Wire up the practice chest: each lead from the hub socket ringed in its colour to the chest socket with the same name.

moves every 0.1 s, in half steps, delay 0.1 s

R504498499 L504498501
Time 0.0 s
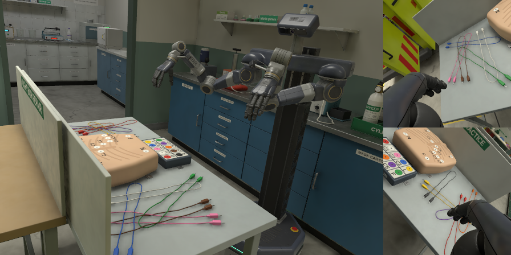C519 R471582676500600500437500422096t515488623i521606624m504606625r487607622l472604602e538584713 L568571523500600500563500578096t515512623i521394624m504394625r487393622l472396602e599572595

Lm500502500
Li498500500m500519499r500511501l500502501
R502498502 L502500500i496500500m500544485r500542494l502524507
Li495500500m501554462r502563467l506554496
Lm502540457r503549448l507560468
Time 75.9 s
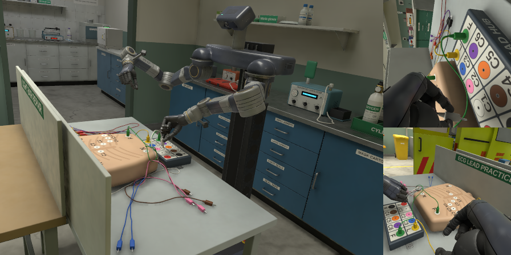C519 R435581635544585469474480406012t515528624i515565625m507544574r490540566l479539559e473583711 L482623558454571446576500435000t506465623i517445626m506455563r490457556l478458551e556558501

hold
hold
hold
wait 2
L502498498
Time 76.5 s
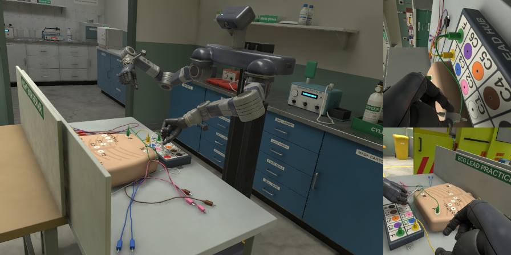C519 R435581635544585469474479406012t515528624i515565625m507544574r490540566l479539559e473583711 L482623558454571446576500435000t506465623i517445626m506455563r490457556l478458551e556559501

hold
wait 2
L504498499507500505500
L506500499514500512500
L506500499517500513500e549532491
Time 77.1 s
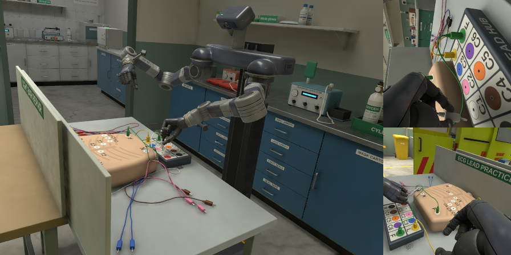C519 R435581636544585469474479406012t515528624i515565625m507544574r490540566l479539559e473583711 L482623558451572450576506435000t506465623i517445626m506455563r490457556l478458551e561562500

L506500499517500513500
L506500501519500515500
L506502501519500515500
L506502499519500513500
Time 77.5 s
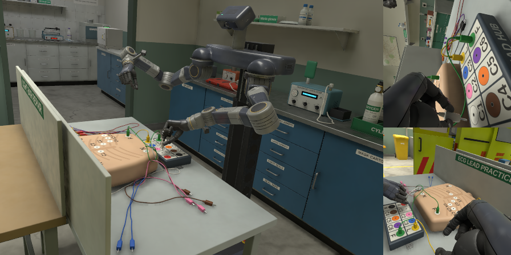C519 R435581635544585469474479406012t515528624i515565625m507544574r490540566l479539559e473583711 L482624558444572460575523437000t506465623i517445626m506455563r490457556l478458551e573571499

L506500499517502513500
L504500499517500513500
L504502499514500512500
L504502499509500506500
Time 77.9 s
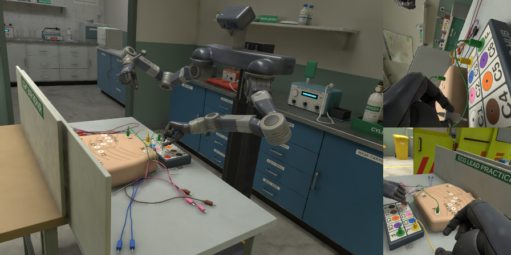C519 R435581635544585469474479406012t515528624i515565625m507544574r490540566l479539559e473583711 L482624558438572468572536441000t506465623i517445626m506455563r490457556l478458551e583578501

hold
hold
L500502500e491494498
L500506502e492500500
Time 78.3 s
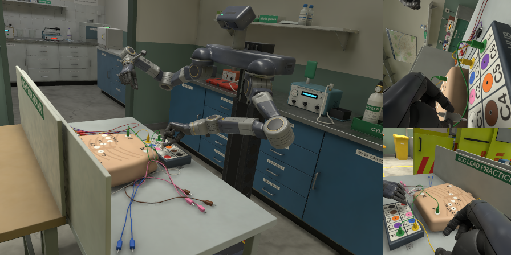C519 R435581635544585469474480406012t515528624i515565625m507544574r490540566l479539559e473583711 L482624558437572470571539442000t506465623i517445626m506455563r490457556l478458551e587581503

L502508502
L502508500
L502510500
L502512500
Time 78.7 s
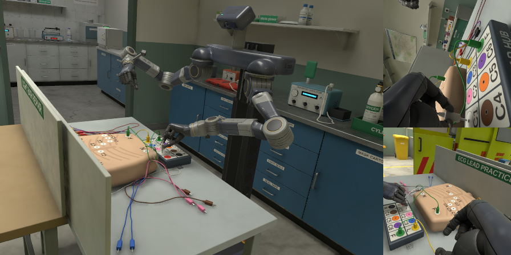C519 R435581635544585469474479406012t515528624i515565625m507544574r490540566l479539559e473583711 L482626558437571470571539442000t506465623i517445626m506455563r490457556l478458551e587582503

hold
hold
hold
L504506499t506488497i502513494
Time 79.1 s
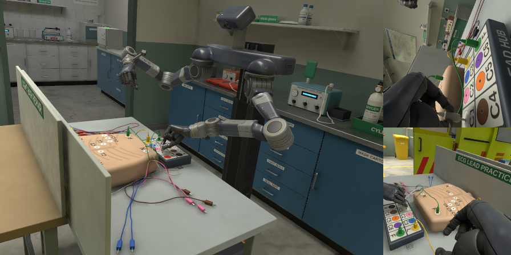C519 R435581635544585469474479406012t515528624i515565625m507544574r490540566l479539559e473583711 L482627558437572470571539442000t506465623i517445626m506455563r490457556l478458551e587583504

L504512499i502514494
L504514499500500502500t506486497i502515494
L504516497t507484495i502517492
L503516495502500502500t507482494i502520491
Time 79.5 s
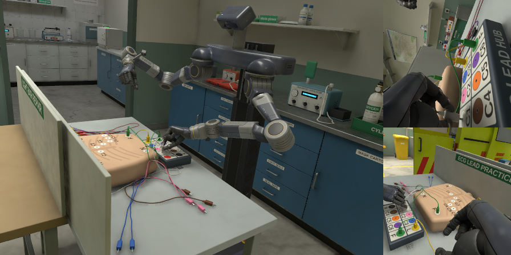C519 R435581636544585469474479406012t515528624i515565625m507544574r490540566l479539559e473583711 L483629559436571470571540441000t506464623i519445626m506455563r490457556l478458551e589585505

L504518497t508481493i500522489
L503518495t511480493i501524488
L503520493500500500500t514478492i504528486
L502522491
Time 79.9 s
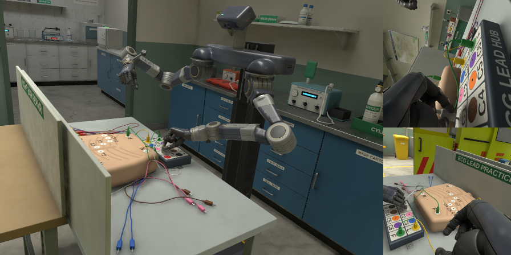C519 R435581636544585469474479406012t515528624i515565625m507544574r490540566l479539559e473583711 L483630559435570471570541441000t501460621i517446625m506455563r490457556l478458551e592588506

L502522491502498500500t516479493
L502520489t518479492i505526486
hold
hold
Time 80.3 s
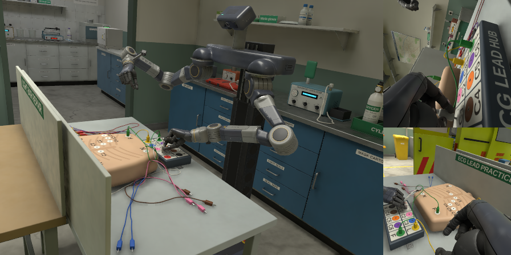C519 R435581636544585469474479406012t515528624i515565625m507544574r490540566l479539559e473583711 L484631559434569472569543442000t499458620i517446625m506455563r490457556l478458551e595591508

L501508494t509490498i502514494
L502502498t500500501i500501500
L500498500t500502500i500499500
Lt501502500i500498500
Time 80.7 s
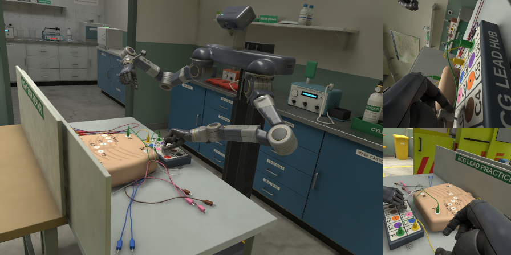C519 R435582635544585469474480406012t515528624i515565625m507544574r490540566l479539559e473583711 L483631559435570472570542442000t497460620i516444626m506455563r490457556l478458551e593590508

L502498500t502503500i500497500
L502494500497500496500t506509502i499491500m500500502r500501502l500501501
L498486498486500482500t513511503i499490499m500503504r500504503l501502505
L491476498473500466500t513508503i499493499m500500505r500501505l500501504
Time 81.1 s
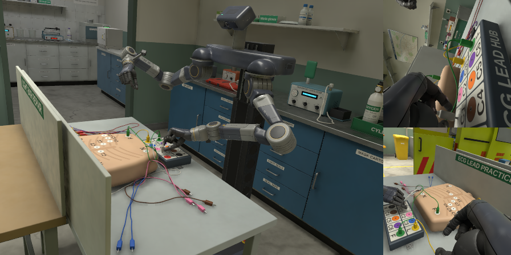C519 R435581635544585469474479406012t515528624i515565625m507544574r490540566l479539559e473583711 L483630558439573469572535441008t504469622i516437625m507456565r490459557l478459552e586583503

L488470500466500458500t509502502i499498500m500502505r500501504l501502504
L488470502466500458500t506496501i499501500m500500508r500500507l501501505
L496478503477500474500t504495501i500503501
Lt502495500i500504500
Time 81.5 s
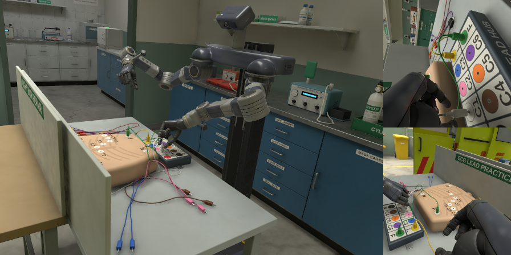C519 R434582636544585469474480406012t515528624i515565625m507544574r490540566l479539559e473583711 L481624558459577451577501436008t514469624i515435625m507457573r490460565l479461559e556554501

L506500499500498498500t501496500i501505500l500500501
L504500499t500496500i501506500
L502500500
Lt500496500i501505500
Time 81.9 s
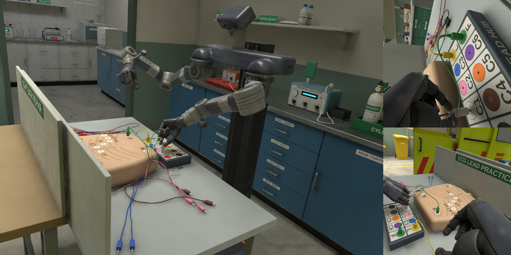C519 R435581635544585469474479406012t515528624i515565625m507544574r490540566l479539559e473583711 L482624558460577451578500437001t515465624i516440626m507457574r490460566l479461560e556554501

Lt500496500i500506500
Lt500496500i500506500
Lt500499499i500506499
Lt501489496i502512495m500500499r500500499l500500499
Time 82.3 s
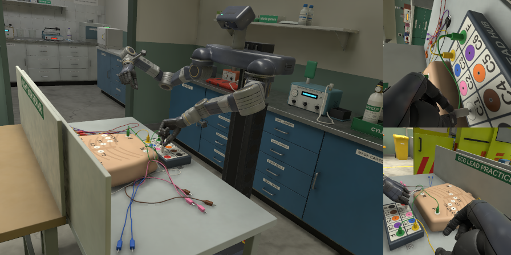C519 R435581636544585469474479406012t515528624i515565625m507544574r490540566l479539559e473583711 L482624558460577451578500437000t515463625i516445627m507457574r490460566l479461560e556554501

Lt503477490i504522489m500500497r500500497l501500497
Lt503473489i505525488
Lt502482494i503516493m500500497r500500497l501499497
Lt501485495i502515494m500500497r500500497l501499497
